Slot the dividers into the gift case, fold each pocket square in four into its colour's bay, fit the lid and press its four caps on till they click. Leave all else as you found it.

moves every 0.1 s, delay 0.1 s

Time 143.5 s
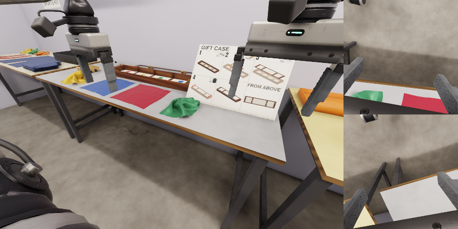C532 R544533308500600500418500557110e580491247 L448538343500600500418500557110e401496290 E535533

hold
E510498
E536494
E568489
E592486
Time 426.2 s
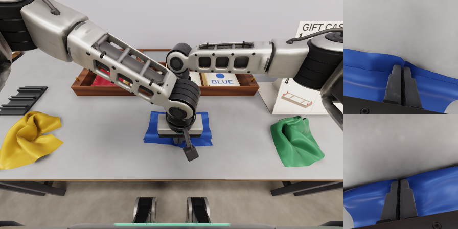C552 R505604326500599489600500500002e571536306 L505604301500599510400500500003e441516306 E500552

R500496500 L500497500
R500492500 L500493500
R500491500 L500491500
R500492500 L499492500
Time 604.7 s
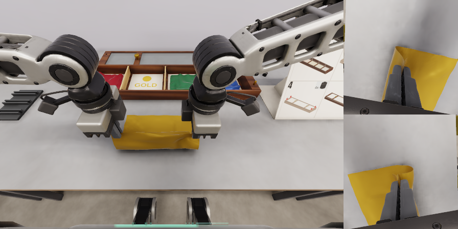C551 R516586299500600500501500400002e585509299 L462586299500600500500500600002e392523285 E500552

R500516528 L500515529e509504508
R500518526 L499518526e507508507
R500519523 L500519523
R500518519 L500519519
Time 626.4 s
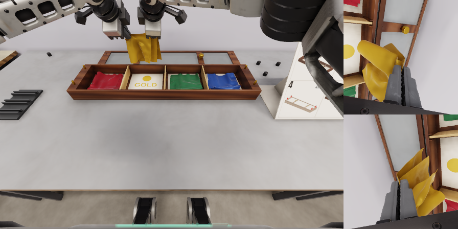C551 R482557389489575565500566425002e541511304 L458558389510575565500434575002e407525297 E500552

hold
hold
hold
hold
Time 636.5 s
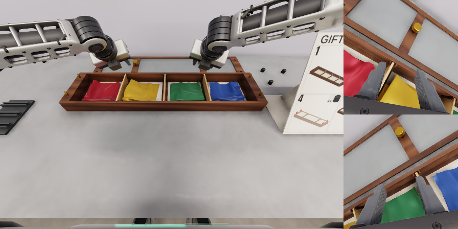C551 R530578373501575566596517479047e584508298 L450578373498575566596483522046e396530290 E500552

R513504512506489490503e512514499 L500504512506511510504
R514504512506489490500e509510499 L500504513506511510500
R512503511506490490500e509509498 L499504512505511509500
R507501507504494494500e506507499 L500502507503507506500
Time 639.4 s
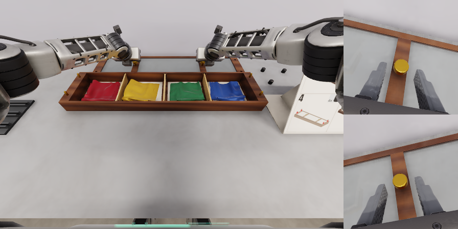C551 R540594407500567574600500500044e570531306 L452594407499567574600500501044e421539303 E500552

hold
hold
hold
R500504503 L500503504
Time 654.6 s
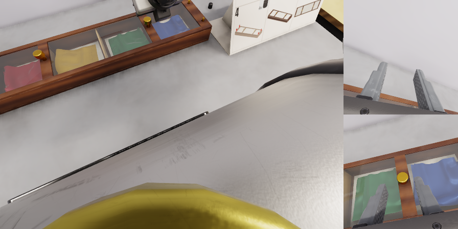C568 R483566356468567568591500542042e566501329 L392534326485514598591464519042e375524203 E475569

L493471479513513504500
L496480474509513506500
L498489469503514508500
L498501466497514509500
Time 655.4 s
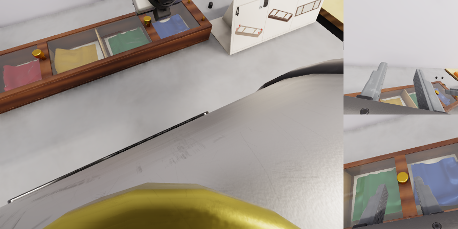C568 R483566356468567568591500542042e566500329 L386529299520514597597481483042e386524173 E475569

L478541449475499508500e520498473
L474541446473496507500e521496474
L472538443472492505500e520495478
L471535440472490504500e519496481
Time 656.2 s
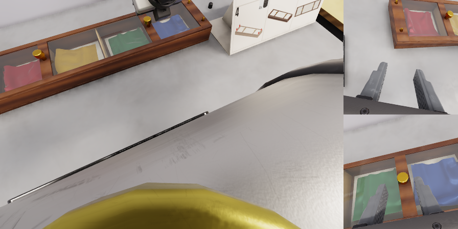C568 R483566356468567568591500542042e566501329 L364559250497579561598492516042e404522154 E475569

L486509458484489501500e509496494
L490506467488491501500e508497495
L494504476492493501500e506498497
L497501486495496500500e502499499
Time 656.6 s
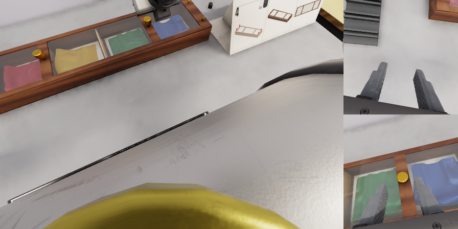C568 R483565356468567568591500542042e566500329 L358562232487590541595499532042e408520151 E475569

hold
hold
hold
hold
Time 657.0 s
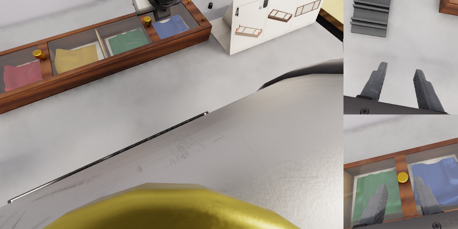C568 R483566356468567568591500542042e566501329 L358562230486591538594500534042e408521151 E475569

E506497
E526488
E558475
E592461
E618449
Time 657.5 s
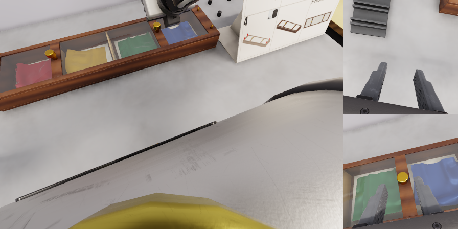C565 R501567356478567571596500529042e579502317 L358563250492591540598500520042e397522164 E483565

E632443
E632443
E618449
E590461
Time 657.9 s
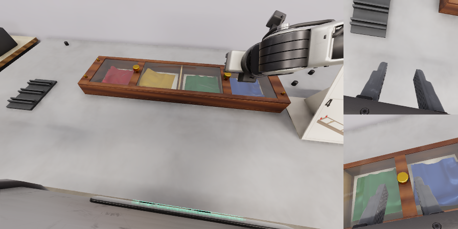C551 R566571334519567572597500474042e611506260 L388568319514591538594500466042e376526226 E516551

R500500499 E554476
hold
hold
hold
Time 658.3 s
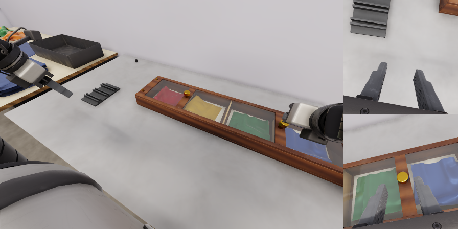C545 R589573314536567565587500451042e615508231 L413570342523591533583500444042e379528255 E530545

hold
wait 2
B499500500
B492500500
R500500500 B478500500
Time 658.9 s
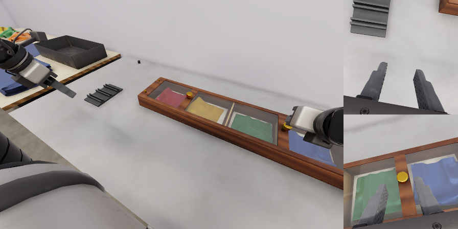C545 R589574313537567565587500451042e615508230 L414570342523591533582500443042e378528255 E530545

B463500500
B452500500
L499500499 B445500500
B443500500
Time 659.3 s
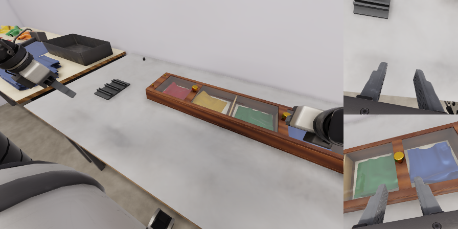C544 R589574313537567565587500451042e615508230 L414570342523591533582500443042e379528256 E530545

B446500500
B453500500
B464500500
B477500500
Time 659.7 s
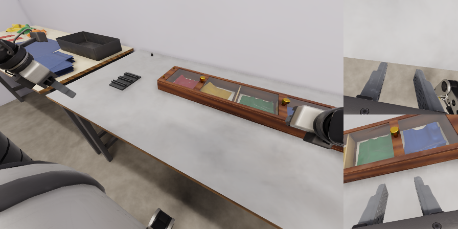C544 R589573313537566565587500451042e615508230 L414570343523591534582500443042e379528256 E530545

B491500499
B500500494
B502500487
B501500478
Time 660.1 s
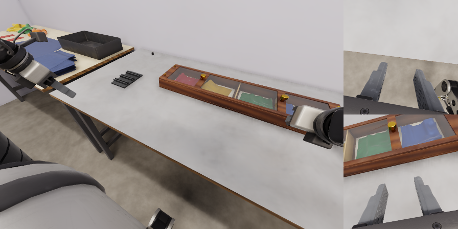C545 R589574313537567565587500451042e615508230 L414570342523591533582500443042e379528256 E530545

B500500470
L501500501 B499500461
R501500500 B499500454
R501500499 B500500447
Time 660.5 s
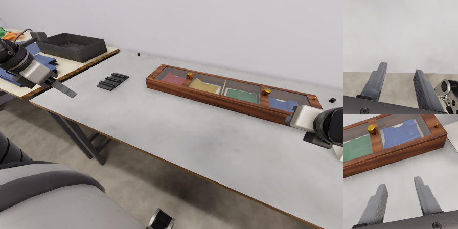C544 R589573313537567565587500451042e615508230 L414570343523591533582500443042e379528256 E530545

B500500441
L501500500 B500500435
B500500430
B500500426
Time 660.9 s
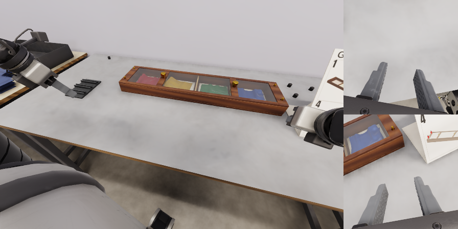C544 R589573313537567565587500451042e615508230 L414570343523591533582500443042e379528256 E530545

B500500423
R500500499 B500500421
B500500419
B500500419
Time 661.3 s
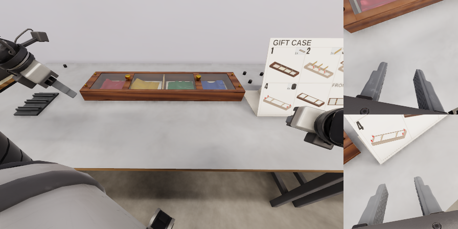C544 R589574313537567565587500451042e615508229 L414570343523591533582500443042e379528256 E530545

B500500420
B500500422
B500500424
B500500428
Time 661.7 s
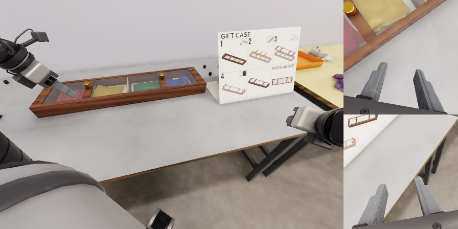C544 R589574313537567565587500451042e615508229 L414570343523591533582500443042e379528256 E530545

B500500432
B500500437
B500500443
R500500501 B500500450
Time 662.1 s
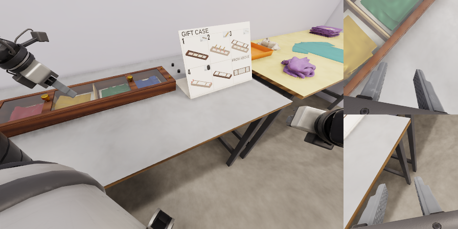C544 R589574313537567565587500451042e615508229 L414570343523591533582500443042e379528256 E530545

B500500458
L499500500 B500500465
B500500473
B500500482
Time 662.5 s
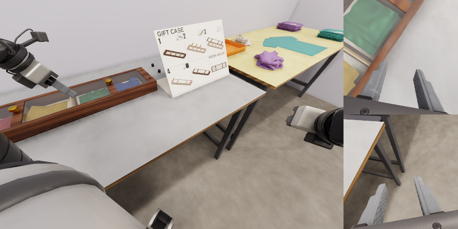C544 R589574313537567565587500451042e615508230 L414570343523591533582500443042e379528256 E530545

R499500501 L499500499 B500500491
B504500497
B515500500
B529500501
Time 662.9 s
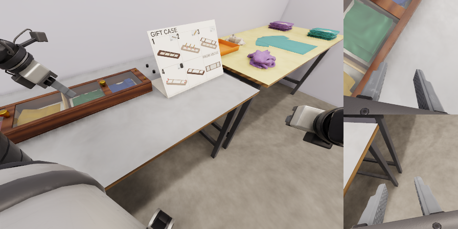C544 R589573313537566565587500451042e616508231 L414570343523591534582500443042e379528256 E530545

B543500501
B552500501
B556500500
B555500500
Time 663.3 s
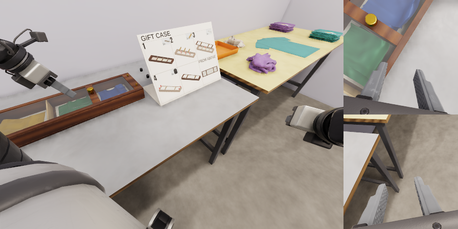C544 R589574313537567565587500451042e615508230 L414570342523591533582500443042e379528256 E530545

B548500501
B536500501
B521500500
B507500500
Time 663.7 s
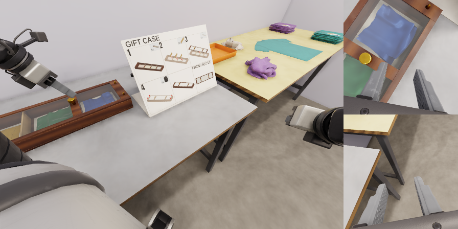C545 R589574313537567565587500451042e615508230 L414570342523591533582500443042e378528255 E530545

B500500500
B500500500
B502500500
B504500500
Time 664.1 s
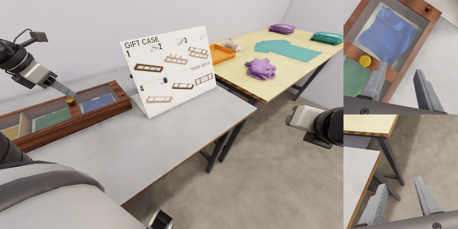C544 R589574313537567565587500451042e615508230 L414570342523591533582500443042e379528256 E530545

B505500500
B506500500
R500500500 B506500500
B507500500
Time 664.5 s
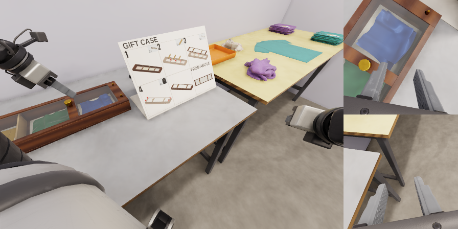C544 R589574313537567565587500451042e615508230 L414570342523591533582500443042e379528256 E530545

B507500500
B508500500
B509500500
B509500500
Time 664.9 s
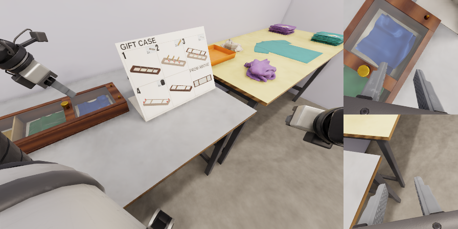C544 R589573313537567565587500451042e615508230 L414570342523591533582500443042e379528256 E530545

B509500500
B510500500
B511500500
B511500500
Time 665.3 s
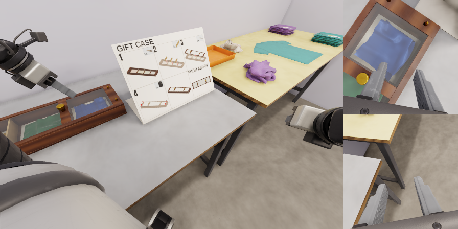C544 R589573313537567565587500451042e615508230 L414570342523591533582500443042e379528256 E530545

B510500501
B510500501
B510500500
B511500500
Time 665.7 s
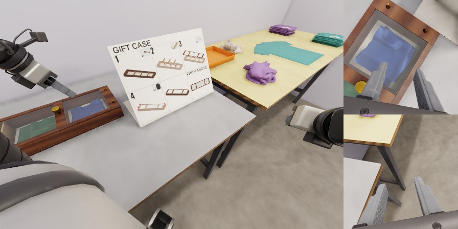C544 R589573313537567565587500451042e615508230 L414570342523591533582500443042e379528256 E530545

B511500500
B510500500
B509500500
B509500500
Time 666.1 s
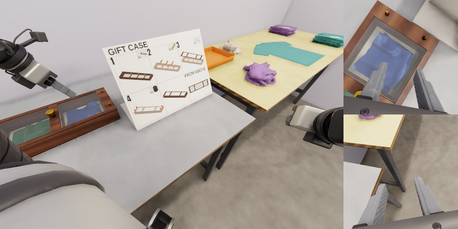C544 R589573313537567565587500451042e615508230 L414570342523591533582500443042e379528256 E530545

B509500500
B508500500
B508500500
B507500500
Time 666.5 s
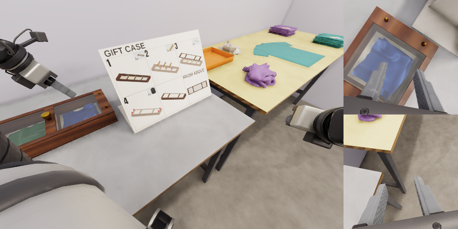C544 R589573313537567565587500451042e615508230 L414570342523591533582500443042e379528256 E530545

B506500500
B505500500
B504500500
B504500500
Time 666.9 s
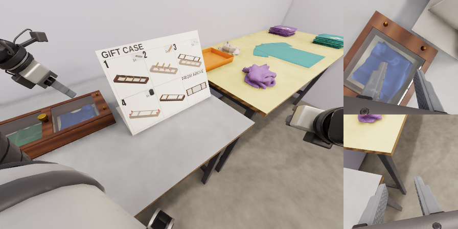C544 R589573313537567565587500451042e615508230 L414570342523591533582500443042e379528256 E530545

hold
B502500500
hold
hold
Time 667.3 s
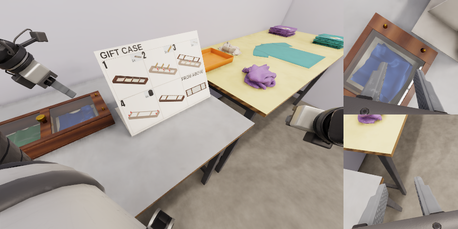C544 R589573313537567565587500451042e615508230 L414570342523591533582500443042e379528256 E530545

hold
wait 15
L501501502
L504503513500502500500
L507506525499503501500
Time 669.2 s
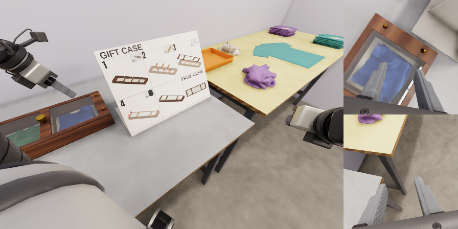C544 R589573313537567565587500451042e615508230 L414570343523591533582500443042e379528259 E530545

L508507530499503501500
L508507530500503501500
L509507530500504500500
L509507530499504500497
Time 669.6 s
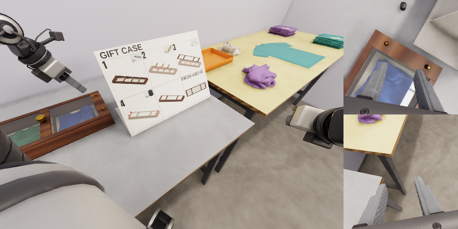C544 R589573313537567565587500451042e615508230 L417573356524592531579500439042e380528274 E530545

L509507529499503501500
L509507528500503501500
L509508527500503501500
L509510524500503501500
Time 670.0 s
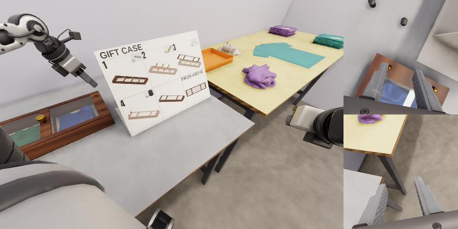C544 R589573313537567565587500451042e615508230 L421576369525593528576499435039e384530287 E530545

L510512520500503500500
L511513517
L512514515501501500500
L512515512
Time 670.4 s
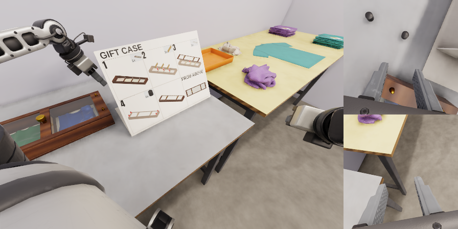C544 R589573313537567565587500451042e615508230 L426582378526593527573499432039e388532296 E530545

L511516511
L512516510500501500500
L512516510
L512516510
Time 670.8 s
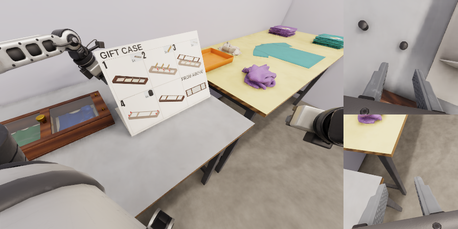C544 R589573313537567565587500451042e615508230 L431589383526593527572499431039e392534301 E530545

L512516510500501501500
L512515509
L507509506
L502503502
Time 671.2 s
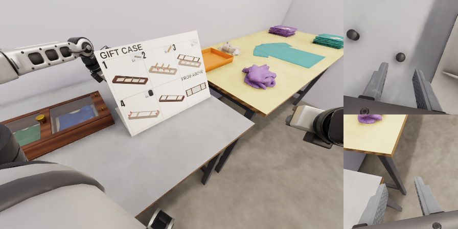C544 R589573313537567565587500451042e615508230 L437596387526593526571500430039e395536306 E530545

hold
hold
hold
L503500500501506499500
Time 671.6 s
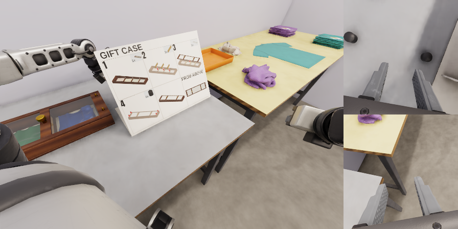C544 R589573313537567565587500451042e615508230 L437596387526593526572500430039e395536306 E530545

L506501499501513498500
L508502499501515498500
L508502499501514498500
L508501499501514498500
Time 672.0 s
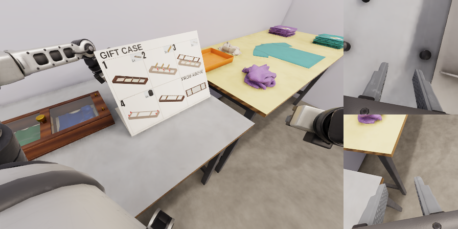C544 R589573313537567565587500451042e615508230 L439596387533592523558500419039e397537307 E530545

L507500499501515498500
L507501498501515498500
L507502498500514498497
L507502499500514498500e507501507
